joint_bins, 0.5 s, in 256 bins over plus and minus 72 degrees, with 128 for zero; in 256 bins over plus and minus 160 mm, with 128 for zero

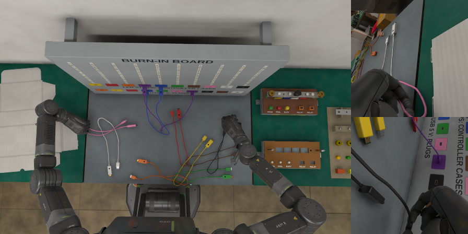R joints 34 70 -75 104 -19 -21 31, 460 -352 52, 64 -37 -68, 50 87 0, 5, tips 18 33 106, 19 59 108, 6 45 63, -10 43 56, -22 42 51. L joints 37 38 -29 48 82 -102 -155, 426 364 4, 22 -27 -94, 77 64 0, 0, tips 16 -42 107, 19 -51 108, 7 -45 63, -10 -43 56, -22 -42 51. Torso joints 382. Base. Camera 308 -67 1275, 13 -1 -99, 1 -100 1

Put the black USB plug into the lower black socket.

136 116 127 123 122 147 112 0 128 128 128 128 128 128 128 128 128 128 128 128 128 128 128 128 128 128 128 128 128 128 0 128 128 128 128 128 128 128 128 128 128 128 128 128 128 128 128 128 128 128
